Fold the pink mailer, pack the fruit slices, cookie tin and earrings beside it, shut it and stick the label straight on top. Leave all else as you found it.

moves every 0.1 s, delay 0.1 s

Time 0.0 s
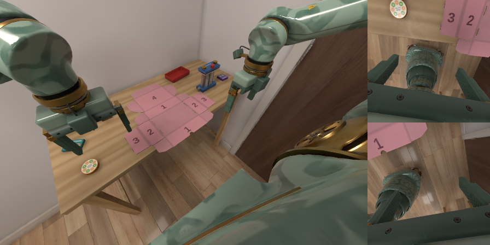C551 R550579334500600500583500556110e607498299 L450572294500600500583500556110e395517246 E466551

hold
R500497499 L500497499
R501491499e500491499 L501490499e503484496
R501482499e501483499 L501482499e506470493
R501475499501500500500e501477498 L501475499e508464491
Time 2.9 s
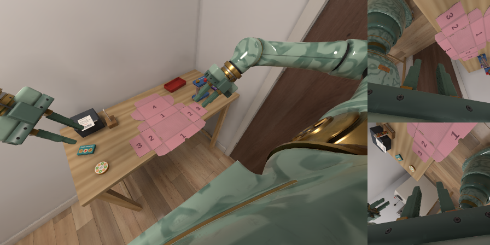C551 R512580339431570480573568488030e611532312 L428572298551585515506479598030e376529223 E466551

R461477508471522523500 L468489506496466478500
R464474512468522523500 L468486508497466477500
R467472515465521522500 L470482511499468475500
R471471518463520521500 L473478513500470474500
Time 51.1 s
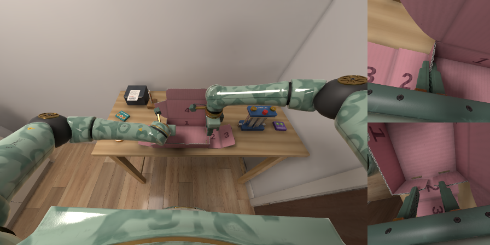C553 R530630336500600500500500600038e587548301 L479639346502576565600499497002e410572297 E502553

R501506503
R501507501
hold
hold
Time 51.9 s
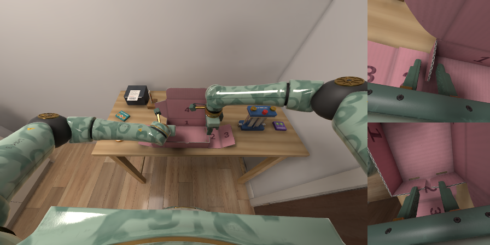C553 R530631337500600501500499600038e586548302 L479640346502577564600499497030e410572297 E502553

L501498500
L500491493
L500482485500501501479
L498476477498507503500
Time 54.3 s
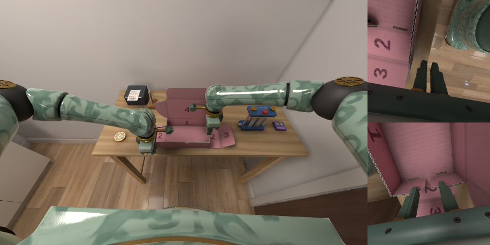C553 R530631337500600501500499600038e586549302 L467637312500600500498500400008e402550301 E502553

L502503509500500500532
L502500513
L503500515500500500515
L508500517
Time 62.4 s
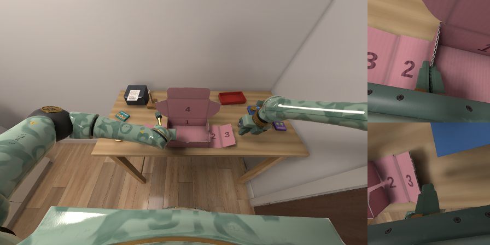C553 R569633333479597514598521498000e621545277 L480642341502579561600500497002e412568300 E502553

hold
hold
Re502508496
R499500499e503516492
Re503520491
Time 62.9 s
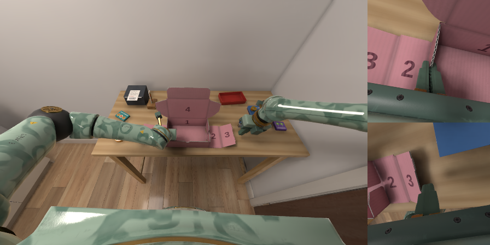C553 R569633333480597514598521498000e621546277 L480642341502579561600500497002e412568300 E502553

Re503520490
Re502520491
Re501519491
Re500518492
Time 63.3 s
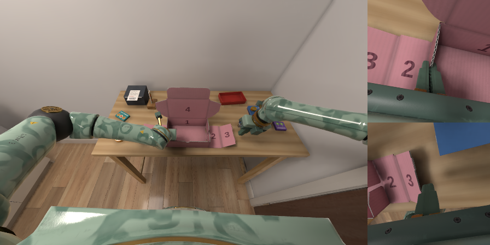C553 R569633333480597514598521498000e622554273 L480642341502579561600500497002e412568300 E502553

hold
hold
hold
R500504500500500501500
R500510500500500503500
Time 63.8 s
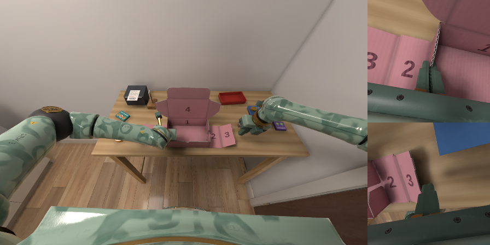C553 R569633333480597515598521498000e622558271 L480642341502579561600500497002e412568300 E502553

R499516499500500505500
R499519499500500507500
R500517500500500506500
R499513500501500505500
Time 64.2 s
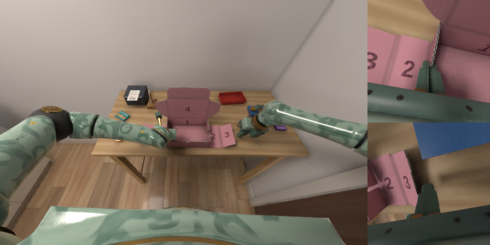C553 R569638333475596514597526498000e622561270 L480642341502579561600500497002e412568300 E502553

R491509500501500506500
R484506499500500508500
R479499500500500511500
R478494501500500513500
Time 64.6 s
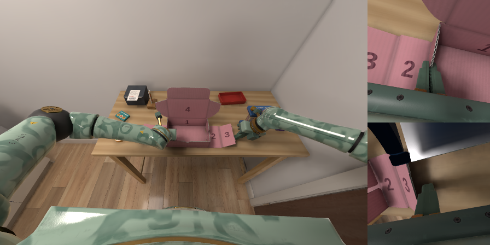C553 R565643333465592515593536498000e621565269 L480642341502579561600500497002e412568300 E502553

R475498500501500511500
R473504500500500507500
R477501499
R482494498499499502500 L503501501500499500500
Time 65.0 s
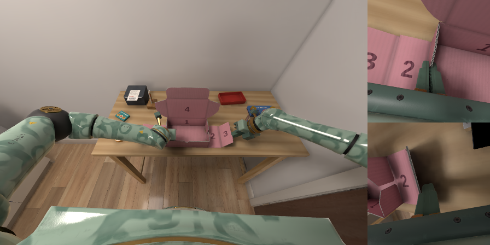C553 R557641334452586516587549498000e620567269 L479643341502579562600500497002e411568300 E502553

R484487498500500503500
R485474502501501505520
R481470503501500508500 L501500499
R476473506500500511536
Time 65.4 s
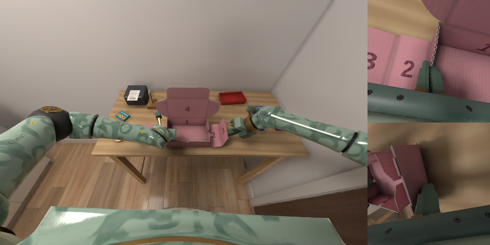C553 R550635333447584515585553498009e620566270 L479642341502579562600500497002e412568300 E502553

R471481509500500514500
R466489511500500516510
R464499508501500513500
R466505505501501509500
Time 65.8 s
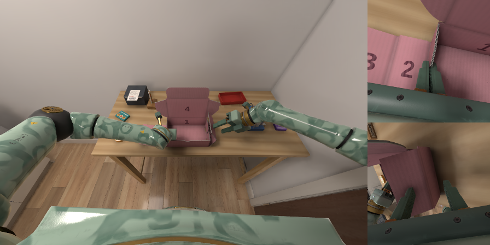C553 R539627337433572515573568498055e617569272 L480642341501579562600500498002e412569300 E502553

R475507503503503505500
R485507504506506500495
R493506504508508489500e499489509
R496505505510509478495e496482517
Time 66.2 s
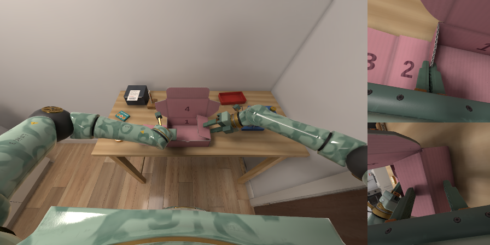C553 R528629339428566521567574499050e612574274 L480642341501579562600500498002e412569300 E502553

R497505506512509471500e489489519
R498507508514509468494
R500509509515508468500
R501511510516506469495
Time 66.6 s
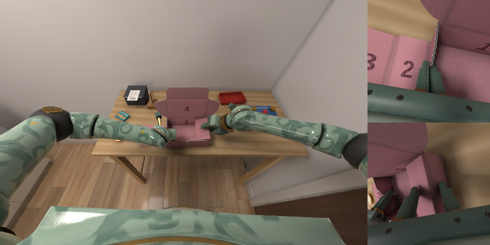C553 R527632341459582540589545499040e608570281 L479643341501579562600500498002e412569300 E502553

R502513508516504472500
R502514507514502475494
R503513504509501483495
R503513501
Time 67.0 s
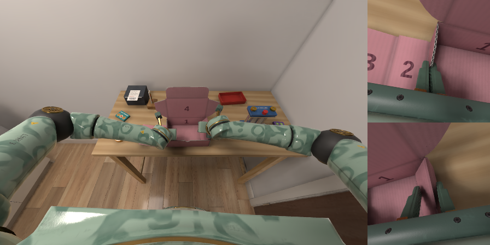C553 R528636344496580559600507498030e596576286 L480643341501579562600500498002e413569300 E502553

R504509500
hold
hold
hold
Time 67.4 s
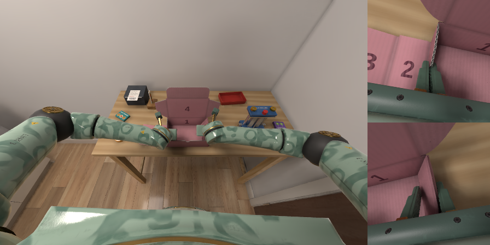C553 R528639345500579562600501498030e593578286 L480643341501579562600500498002e413569300 E502553

hold
hold
R504502500500500499470
R507503500
R506503499
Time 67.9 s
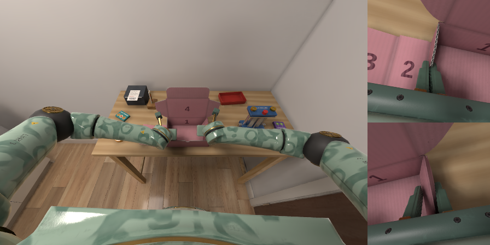C553 R529639345500578562600501498015e594578286 L479643341501579562600500498002e413569300 E502553

R504504499
hold
R504505500
hold
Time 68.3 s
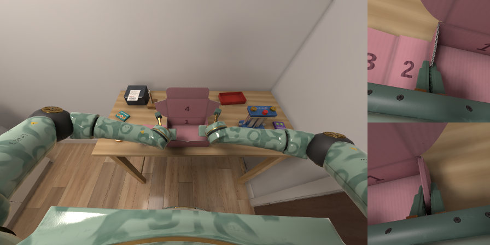C553 R530639345499578562600501499009e596578285 L480643341501579562600500498002e413569300 E502553

hold
hold
R503506500499502499508
R503508500
